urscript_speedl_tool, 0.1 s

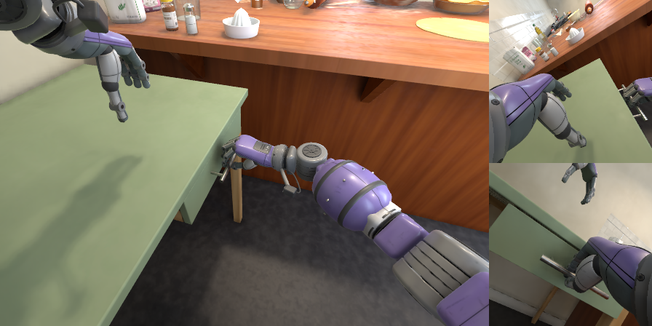R -48 430 416, -65 72 25, -67 -70 26, 0, tips 12 36 124, 20 48 123, 4 51 122, -12 52 120. L -203 202 365, 1 100 9, -5 9 -99, 85, tips 15 3 124, 22 -96 126, 4 -97 125, -13 -97 122. Base. Head 6 46. Camera 1150, 0 72 70, 100 0 0

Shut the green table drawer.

speedl(in_tool([0.002, -0.002, -0.006, 0.00, 0.00, 0.00]), a=5) # right
rq_move(234) # right
set_thumb([0.011, -0.017, 0.003]) # right
set_index([0.005, 0.017, -0.002]) # right
set_middle([0.000, 0.020, 0.007]) # right
set_ring([0.000, 0.011, 0.001]) # right
speedl(in_tool([0.000, 0.000, 0.000, 0.00, 0.00, 0.00]), a=5) # left
rq_move(30) # left
set_thumb([0.000, 0.000, 0.000]) # left
set_index([0.000, 0.000, 0.000]) # left
set_middle([0.000, 0.000, 0.000]) # left
set_ring([0.000, 0.000, 0.000]) # left
set_base([0.000, 0.000, 0.00])
set_head([0.00, 0.00])
